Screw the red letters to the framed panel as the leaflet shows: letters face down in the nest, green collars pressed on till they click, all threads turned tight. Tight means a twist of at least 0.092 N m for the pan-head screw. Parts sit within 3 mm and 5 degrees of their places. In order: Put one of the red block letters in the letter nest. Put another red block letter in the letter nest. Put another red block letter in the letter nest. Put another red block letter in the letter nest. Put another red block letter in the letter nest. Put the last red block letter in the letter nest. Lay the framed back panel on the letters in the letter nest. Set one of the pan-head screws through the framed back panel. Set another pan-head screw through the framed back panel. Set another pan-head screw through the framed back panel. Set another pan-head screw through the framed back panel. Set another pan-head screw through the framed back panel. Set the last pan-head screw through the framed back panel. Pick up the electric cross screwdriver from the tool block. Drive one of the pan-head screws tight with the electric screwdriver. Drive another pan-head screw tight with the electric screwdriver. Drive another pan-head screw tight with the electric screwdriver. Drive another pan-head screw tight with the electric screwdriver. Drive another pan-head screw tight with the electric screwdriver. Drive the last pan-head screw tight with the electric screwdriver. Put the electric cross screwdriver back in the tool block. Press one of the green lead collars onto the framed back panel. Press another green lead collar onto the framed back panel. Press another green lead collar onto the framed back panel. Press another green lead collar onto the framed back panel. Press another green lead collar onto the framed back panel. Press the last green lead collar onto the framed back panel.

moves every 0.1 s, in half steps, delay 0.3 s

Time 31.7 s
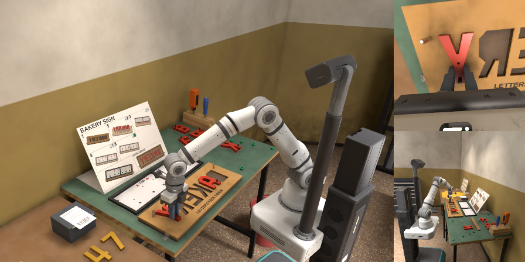C527 R489733513501600500555499583017e565631544

R500502500
R500502500500500500511
hold
hold
hold
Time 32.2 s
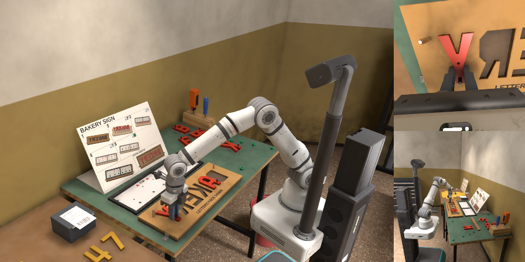C527 R489734513501600500555500583017e565631544

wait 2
R500480500
R500458500
R500434500
R500428500
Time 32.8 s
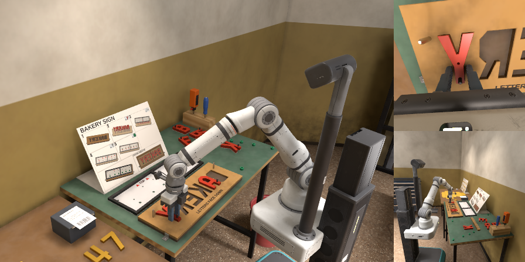C527 R489734513501600500555499583028e565631544

R500434500
R500452500
R500476500
R500492500
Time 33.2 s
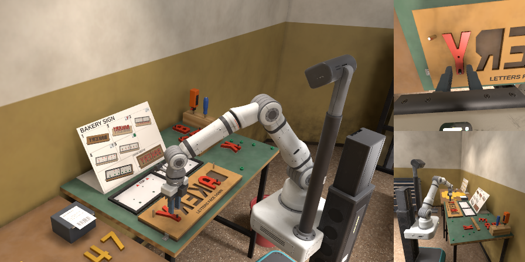C527 R489721513501600500555500583028e569627546

hold
hold
B499500496
B495500483
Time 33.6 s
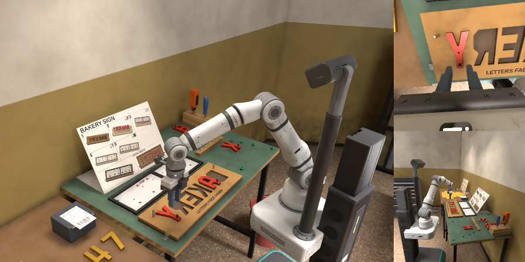C527 R489716513501600500555499583028e570626546

B490500463
R500500502 B484501441
R499500504 B480501424
B478501414
B479501411
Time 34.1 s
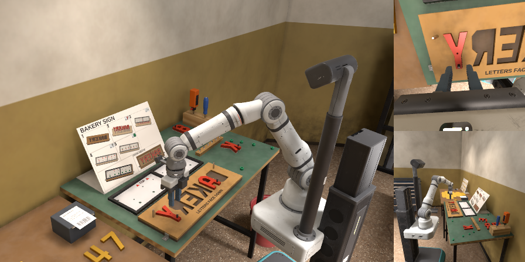C527 R489717516501600500558499581028e571627547

R500498502500502500500 B482501417
R500500500 B488501430
R500500500500500500500 B494501451
hold
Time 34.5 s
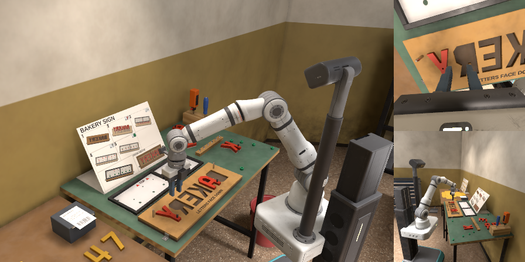C527 R489716535501600500571499570028e575626551

R499500496
R500500498
R500500498
hold
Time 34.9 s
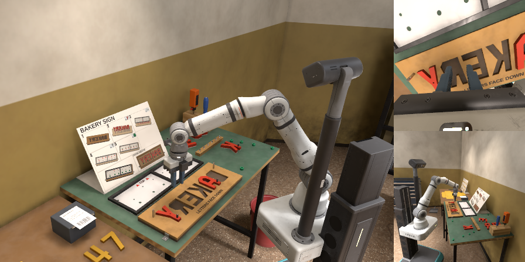C527 R490716544501600500576499565028e577626554

hold
hold
hold
B501500503
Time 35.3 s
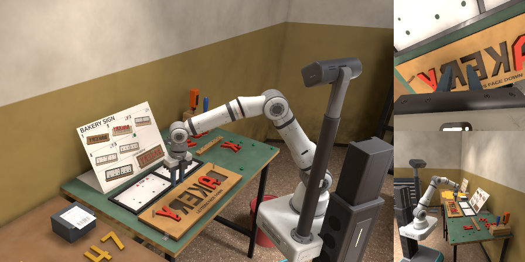C527 R490716545501600500577499564028e577627554

B505500512
B511500528
R500500500 B518501548
R499500496 B525501567
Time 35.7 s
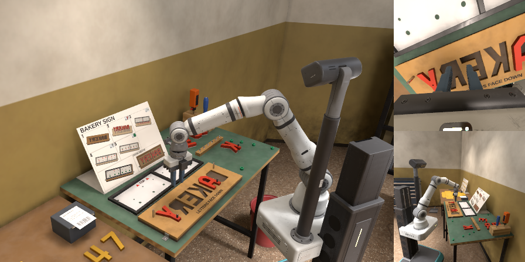C527 R489716545501600500577499564028e576627555

B531503581
R498502498 B535502590
B536502598
B537504604
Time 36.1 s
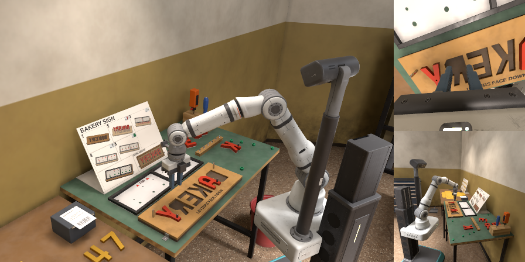C527 R486716534501600500568499573028e571627554

B535505604
B531504598
B526506583
B521508565
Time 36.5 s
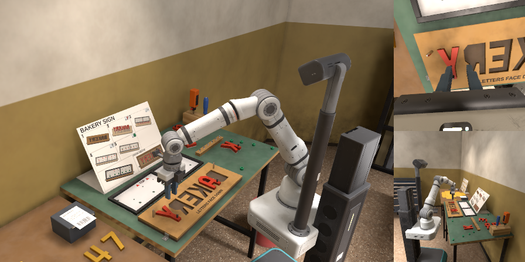C527 R485717518501600500555499584028e565627552

B513508540
R502498502 B506509515
R495502505
hold
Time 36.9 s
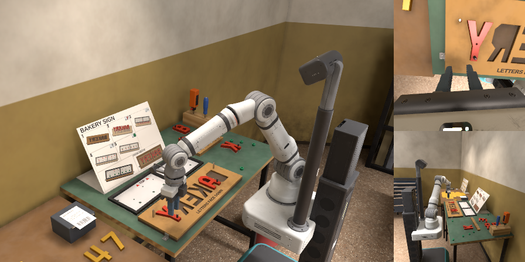C527 R492716496501600500535499594028e562627547

hold
hold
hold
hold
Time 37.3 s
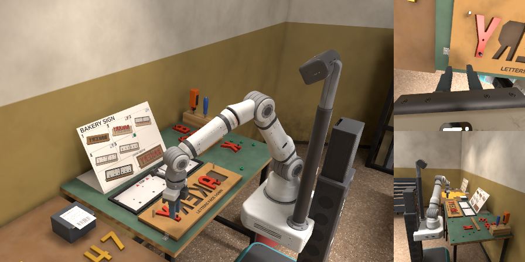C527 R491716496501600500535499594028e562627547

hold
hold
hold
R499500525500506500540 B500500500
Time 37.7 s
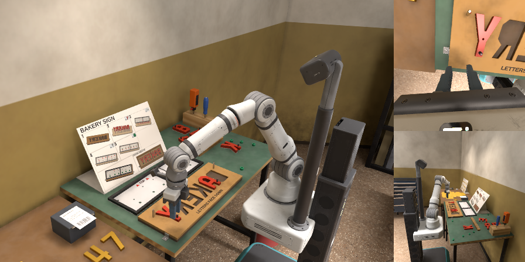C527 R491717496501600500535499594028e562627547

R500500553500512500540
R500498590500522500540
R499498613500528500540
R497500632500532500540
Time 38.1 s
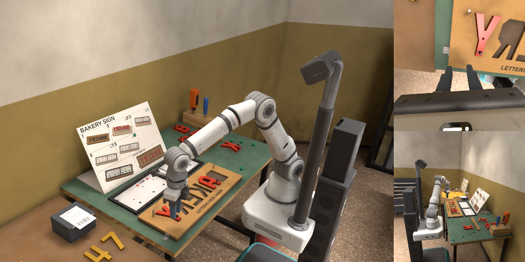C527 R491717501501600500539499592039e563625550

R497500640500534500540
R499500642502536500540
R500498644502536500536
R498498644502536500500
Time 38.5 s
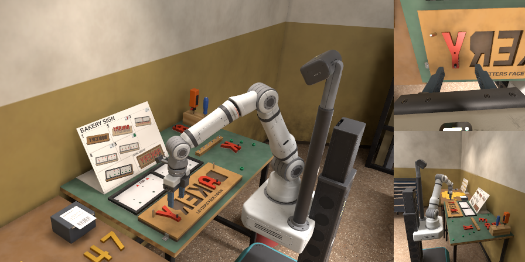C527 R490717522501600499555500584070e567619562

R498498644502536500500
R498500644502534502500
R498500644502534502500
R498498644502536500500
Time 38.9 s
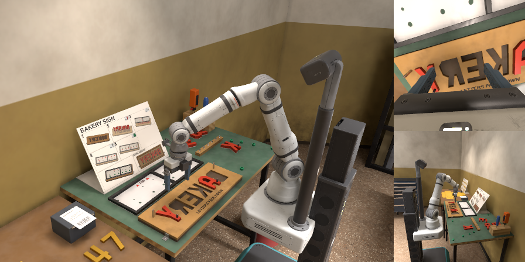C527 R490716551501600499574500567106e571616573

R498498644500536500500
R496500644500534500500
R498500644502534500500
R496500644502536500500
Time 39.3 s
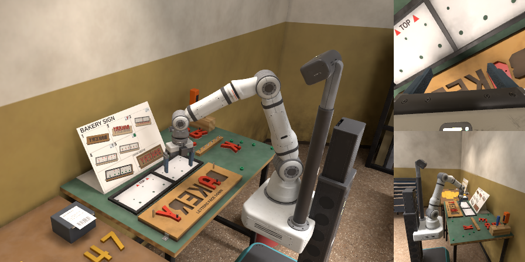C527 R489716580501600499588500547110e572615582

R496500644502536500500
R496498646502536500500
R498500644502534500500
R498500644502534500500
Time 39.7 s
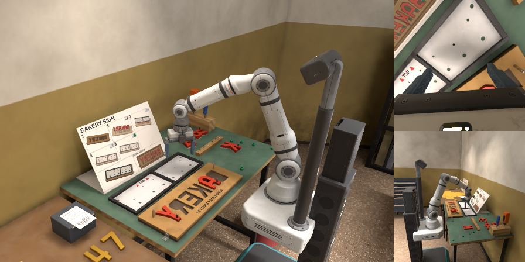C527 R488716612500600499598500521110e570617592

R496500644502536500500
R496500644502536500500
R496498644502536502500
R498498644502536502500
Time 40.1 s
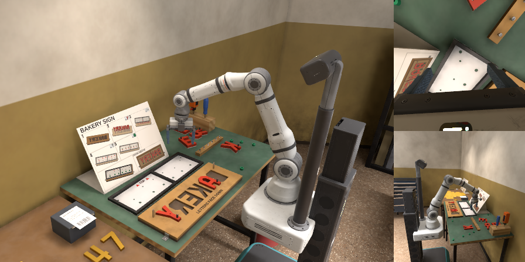C527 R488716637501600499600499500110e565621604

R498500644500534500500
R496500644500534500500
R496500644502536500500
R498500644502536500500
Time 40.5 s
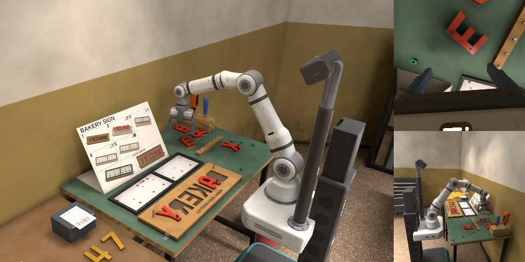C527 R487716670500600499596499472110e560630618

R499504640502534500500
R498528615500528502500
R498550582502520502500
R498558544502510500500
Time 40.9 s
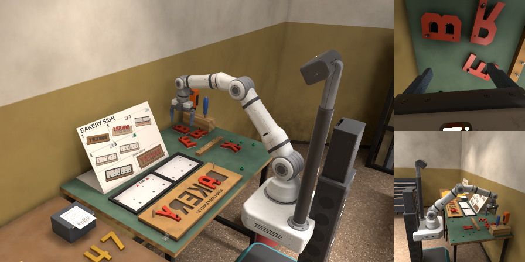C527 R487716699500600499586499450110e554646636

R497550515
R500528500
R502510498
hold
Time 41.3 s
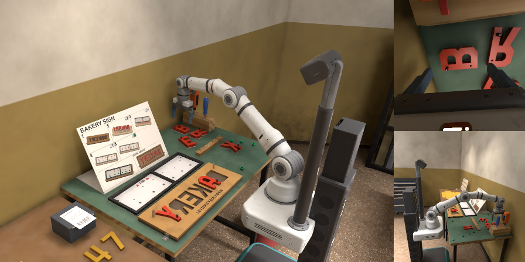C527 R486725710500600499581499442110e551657644

hold
hold
R500518498
R502536498498500502500
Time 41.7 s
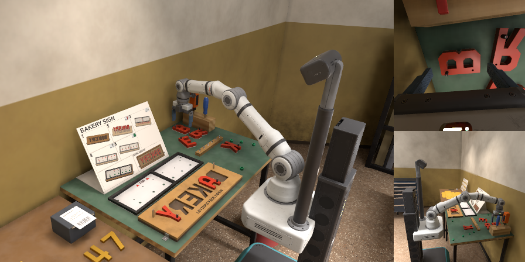C527 R486728710500600499581499442110e551657644

R502546498
R500538500
R500524500
hold
